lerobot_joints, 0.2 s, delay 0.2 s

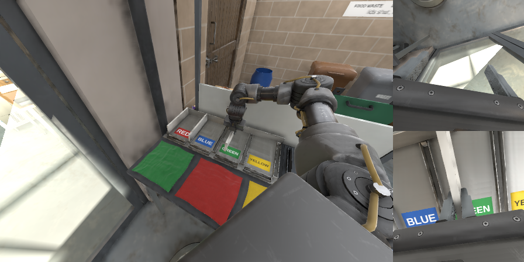R joints 95 63 -111 97 -75 -17 4, 502 -541 93, 15 -26 -95, -87 -50 0, 12. L joints -9 129 18 129 -67 33 146, 355 436 335, 0 0 -100, 0 100 0, 110. Torso joints 798. Base. Head -32 43. Camera 121 -44 644, 62 -38 -68, -52 -85 0
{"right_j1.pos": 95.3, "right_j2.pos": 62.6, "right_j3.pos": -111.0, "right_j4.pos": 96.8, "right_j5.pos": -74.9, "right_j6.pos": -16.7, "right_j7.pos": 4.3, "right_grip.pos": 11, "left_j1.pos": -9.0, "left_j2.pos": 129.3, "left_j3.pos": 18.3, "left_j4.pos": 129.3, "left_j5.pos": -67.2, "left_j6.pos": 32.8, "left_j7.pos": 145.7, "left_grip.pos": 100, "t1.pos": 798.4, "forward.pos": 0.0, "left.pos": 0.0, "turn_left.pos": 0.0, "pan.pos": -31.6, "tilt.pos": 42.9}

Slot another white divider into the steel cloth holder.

{"right_j1.pos": 94.6, "right_j2.pos": 52.5, "right_j3.pos": -114.9, "right_j4.pos": 86.5, "right_j5.pos": -70.3, "right_j6.pos": -13.3, "right_j7.pos": 4.5, "right_grip.pos": 0, "left_j1.pos": -8.9, "left_j2.pos": 129.3, "left_j3.pos": 18.3, "left_j4.pos": 129.4, "left_j5.pos": -67.3, "left_j6.pos": 32.8, "left_j7.pos": 145.9, "left_grip.pos": 100, "t1.pos": 798.7, "forward.pos": 0.0, "left.pos": 0.0, "turn_left.pos": 0.0, "pan.pos": -31.5, "tilt.pos": 42.9}
